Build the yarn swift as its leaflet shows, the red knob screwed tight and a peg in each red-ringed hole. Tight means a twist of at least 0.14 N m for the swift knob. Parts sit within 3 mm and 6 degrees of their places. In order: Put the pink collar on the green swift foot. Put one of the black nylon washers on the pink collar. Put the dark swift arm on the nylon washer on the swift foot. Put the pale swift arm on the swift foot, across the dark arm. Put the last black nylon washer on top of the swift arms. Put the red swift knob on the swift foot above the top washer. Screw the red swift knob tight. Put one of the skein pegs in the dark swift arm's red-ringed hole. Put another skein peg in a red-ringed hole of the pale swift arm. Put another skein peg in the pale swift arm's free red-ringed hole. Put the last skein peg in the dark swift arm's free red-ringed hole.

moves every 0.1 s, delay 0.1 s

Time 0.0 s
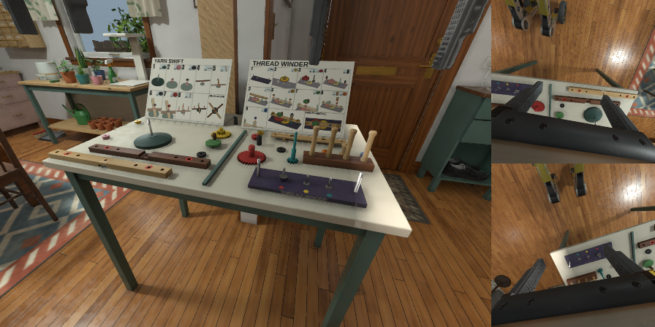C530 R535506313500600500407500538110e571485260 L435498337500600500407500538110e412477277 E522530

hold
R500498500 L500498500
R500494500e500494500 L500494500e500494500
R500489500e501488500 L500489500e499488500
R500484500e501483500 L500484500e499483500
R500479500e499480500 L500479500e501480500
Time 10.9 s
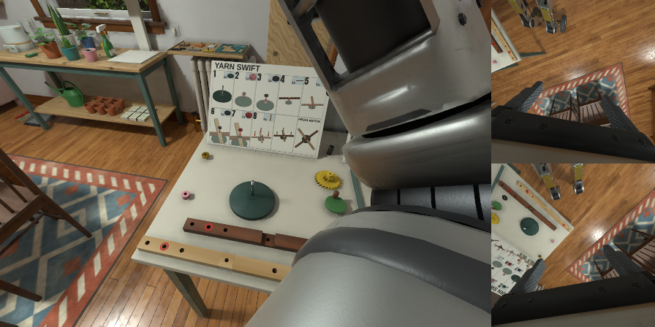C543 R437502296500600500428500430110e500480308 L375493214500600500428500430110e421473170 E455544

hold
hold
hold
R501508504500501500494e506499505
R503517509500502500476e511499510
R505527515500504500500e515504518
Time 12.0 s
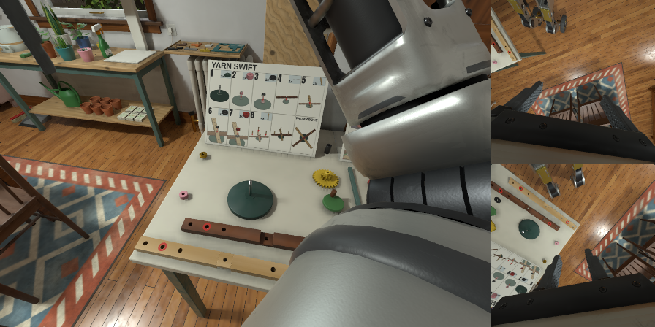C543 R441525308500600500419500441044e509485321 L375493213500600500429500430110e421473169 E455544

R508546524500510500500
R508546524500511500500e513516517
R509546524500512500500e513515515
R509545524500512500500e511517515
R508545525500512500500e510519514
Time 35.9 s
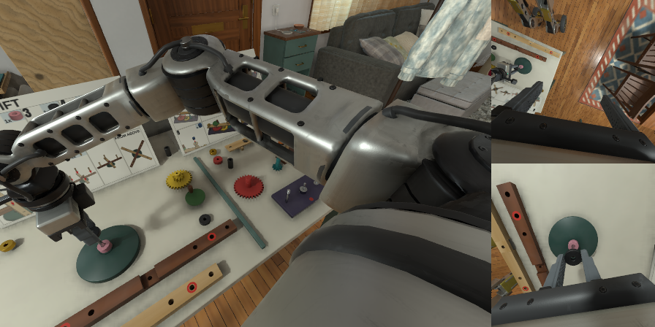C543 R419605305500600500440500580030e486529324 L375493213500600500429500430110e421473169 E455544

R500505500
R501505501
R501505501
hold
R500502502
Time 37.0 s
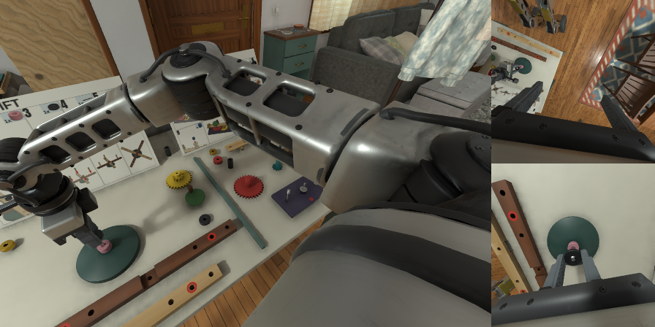C543 R419607305500600500440500580030e485531324 L375493213500600500429500430110e421473169 E455544

R501502501
R501505501
R500507501
R500509501
R501512501
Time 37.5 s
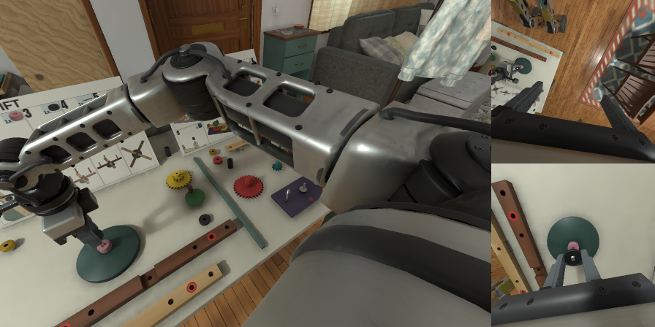C543 R418607305499600500440500580030e485531324 L375493213500600500429500430110e421473170 E455544

R501512501
R501506501
R501505501
R501506501
R501507501
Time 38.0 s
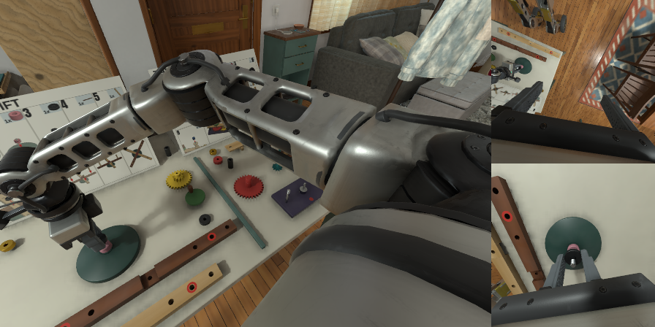C543 R419612305500600500440500580030e485534324 L375493213500600500429500430110e421473169 E455544

R501507501
R501506501
R501506501
R501506501
R501505501
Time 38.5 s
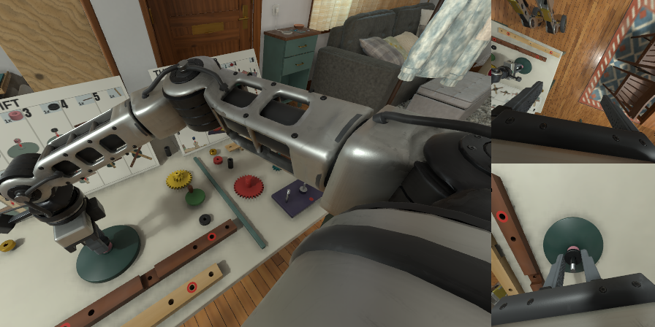C543 R419615305500600500440500580030e484535323 L375493213500600500429500430110e421473169 E455544

hold
hold
hold
R501501501500500500518
hold
hold
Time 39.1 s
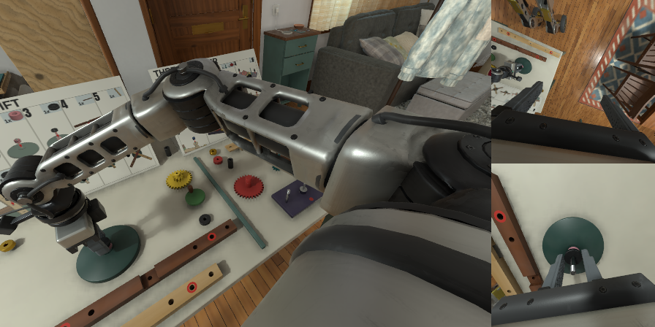C543 R419616305500600500440500580047e484536323 L375493213500600500429500430110e421473169 E455544

hold
R499495499
R500485499
R503474499
R508463498
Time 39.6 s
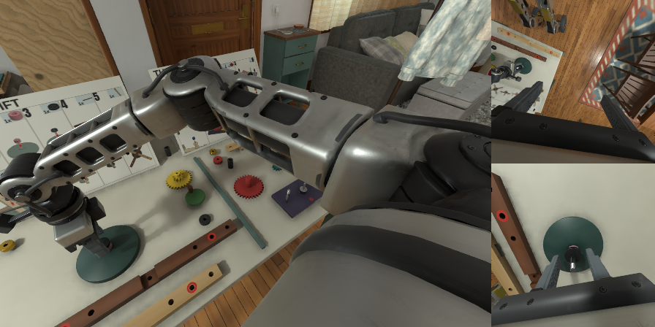C543 R419612305500600500440500580048e486532324 L375493213500600500429500430110e421472169 E455544

R520462494
R537471489500501499500
R548482486e529476519
R552492485500501499500
R550505485
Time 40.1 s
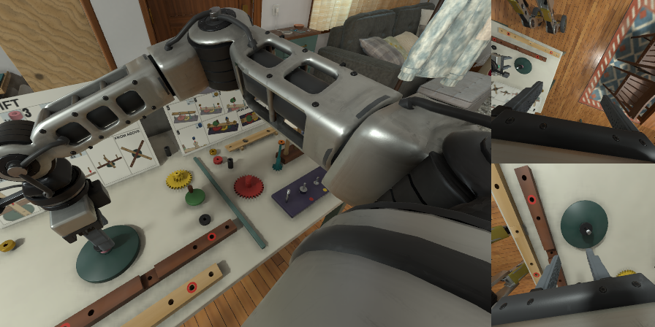C543 R434597301500600500441500581048e495521332 L375493213500600500429500430110e421472170 E455544

R546519486500501499500
R535529490
R519533494
R507528497
R502520499
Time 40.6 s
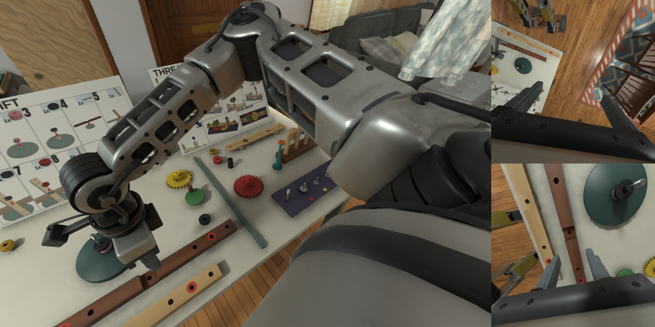C543 R454607294500600500442500581048e504523337 L375492213500600500429500430110e421472170 E455544

R500512500
R500507500
R500503500
hold
hold
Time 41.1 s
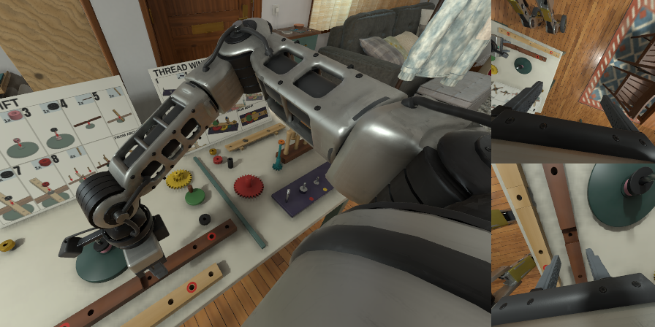C543 R454614294501600500442500581048e503527337 L375493213500600500429500430110e421472170 E455544

R499507500500501501500
R499514500
R500520500
R500523500
R500520500
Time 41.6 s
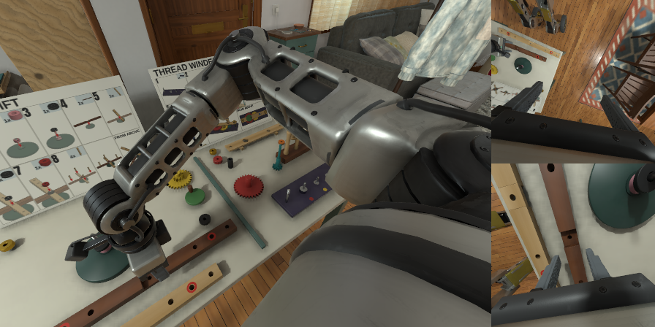C543 R454619294500600500442500582048e502530337 L375493213500600500429500430110e421472170 E455544

R500515500e495506497
R500508500
hold
hold
R500500500500501500460
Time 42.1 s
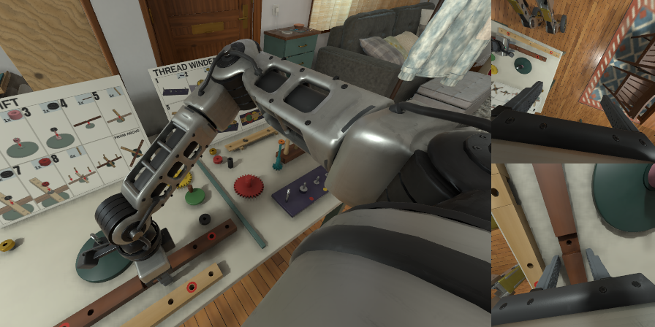C543 R454625294500600500442500582048e500533336 L375492213500600500429500430110e421472170 E455544

R500500500500501500460
R500500500500500500460
hold
hold
hold
R500500500500500500490
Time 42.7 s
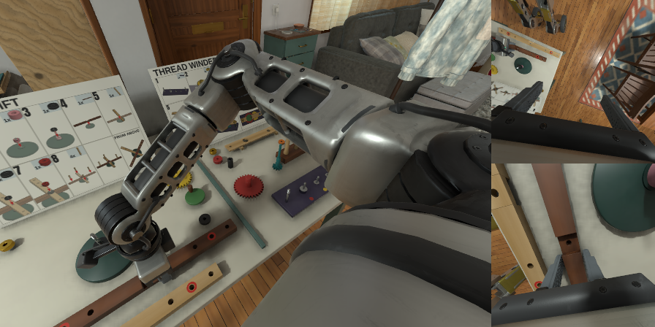C543 R454625294500600500443500582031e500533336 L375492213500600500429500430110e421472170 E455544

R500500500500500500490
R500500500500500500490
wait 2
R500491500
R500481500
R500468500499500500500
R499459501
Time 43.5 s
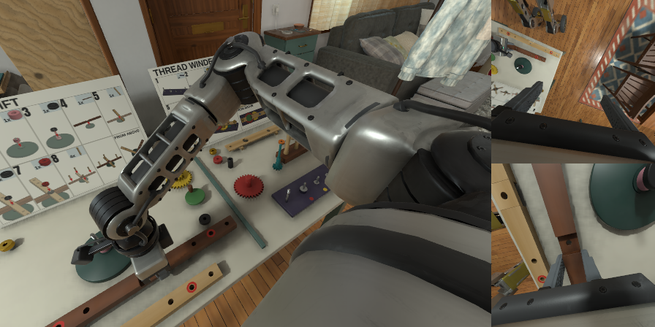C543 R454618294500600500443500582031e502529337 L375492213500600500429500430110e421472170 E455544

R493454504500499500500
R487455507500496500500
R480465510500490500500
R475477512500485500500
R474487513500483500500
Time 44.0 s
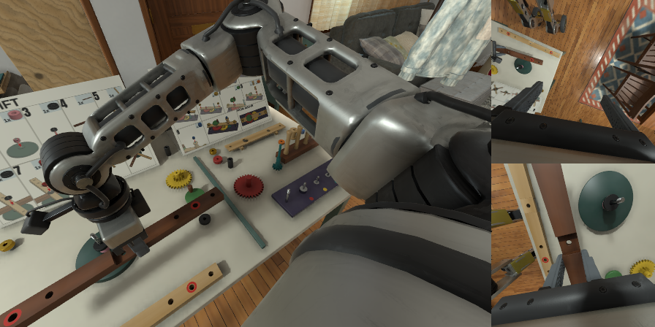C543 R446598298500600500432500573031e503519336 L375492213500600500429500430110e421472170 E455544

R476492513500483500500
R477495513500482500500
R477497512500482501500
R476498512500482501500
R475498513500482500500
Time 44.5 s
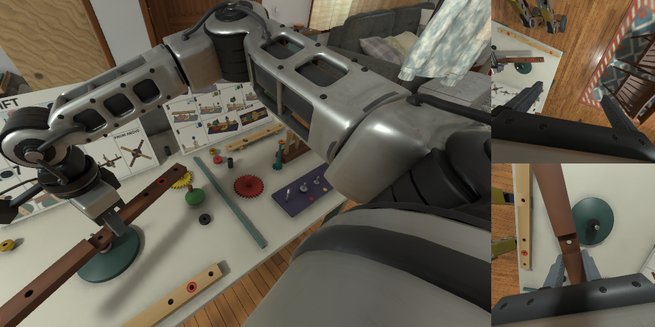C543 R433595305500600500411500546031e497522333 L375492213500600500429500430110e421472170 E455544

R474499514500483500500
R474502514500484501500
R479507512500488501500
R485512508500492500500
R492512504
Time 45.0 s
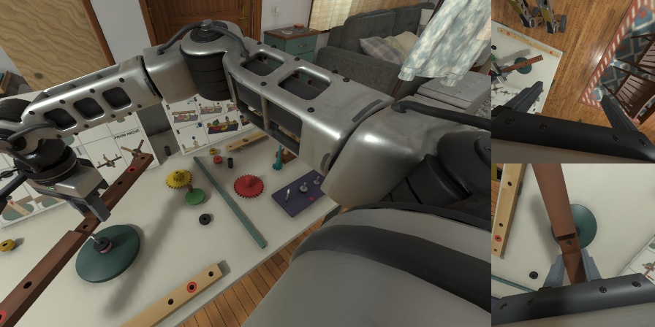C543 R421597312501600499403501522031e490527328 L375492213500600500429500430110e421472170 E455544

R498510501
R500507500
R500504500
hold
R500500500
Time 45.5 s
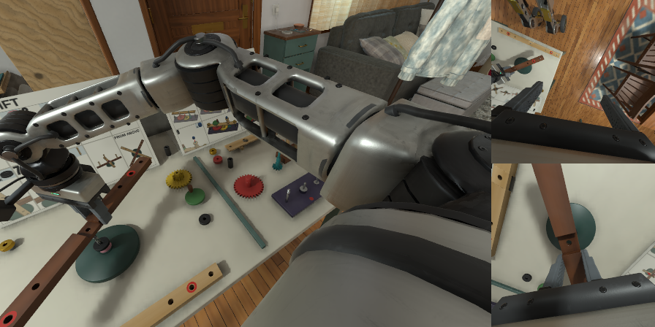C543 R421601312501600500402501522031e489529327 L375492213500600500429500430110e421472170 E455544

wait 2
R500500499
R500501499
R500502499
R500504500
R500505500
R500505500
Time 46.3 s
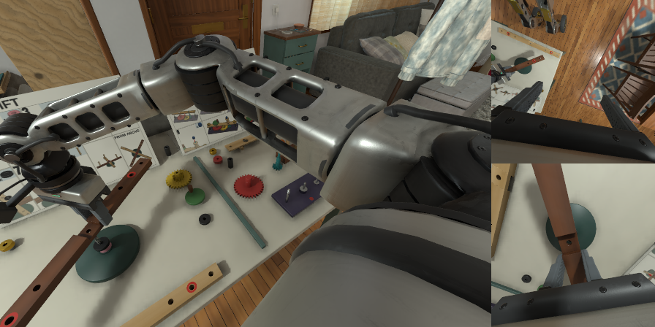C543 R421602312501600499402501522031e489530327 L375492213500600500429500430110e421472170 E455544

R500505500e499499499
R500505500
R500504500
R500505500
R500505500
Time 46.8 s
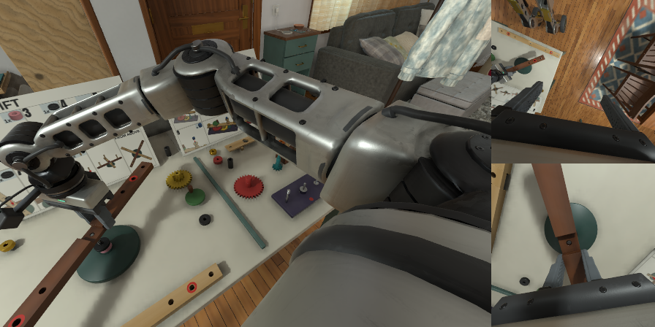C543 R421606312501600499402501522031e488531327 L375493213500600500429500430110e421472169 E455544

R500505500
R500505500
R500507500
R500500500
hold
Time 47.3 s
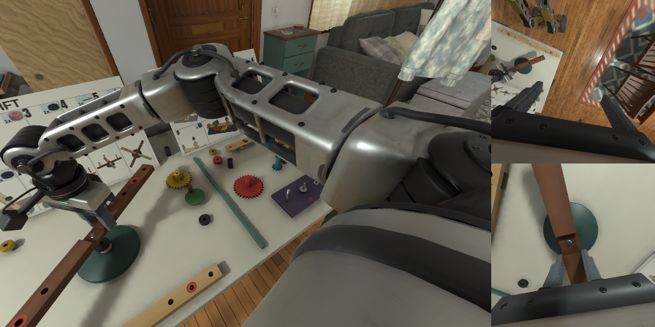C543 R420608312500600499402500522032e488532327 L375493213500600500429500430110e421473170 E455544

hold
hold
hold
hold
hold
hold
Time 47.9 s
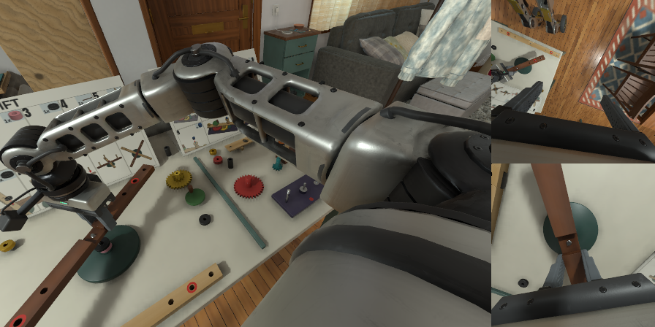C543 R421607312500600499402501522031e488532327 L375493213500600500429500430110e421472169 E455544

R500500500
hold
R499500500
hold
R500500499
hold
R501500499
R501500500
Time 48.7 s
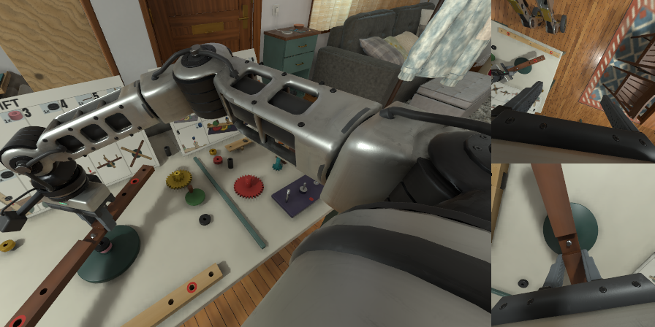C543 R420607312501600499402501522031e488532327 L375493213500600500429500430110e421472169 E455544

hold
R500500501
R500500501
hold
R500501500
R500503500
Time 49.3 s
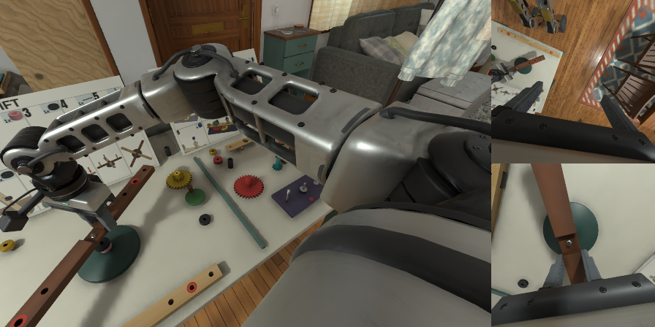C543 R421608312501600499402501522031e488532327 L375493213500600500429500430110e421472169 E455544

R500504500
R500504500
R500505500
R500506500
R500505500
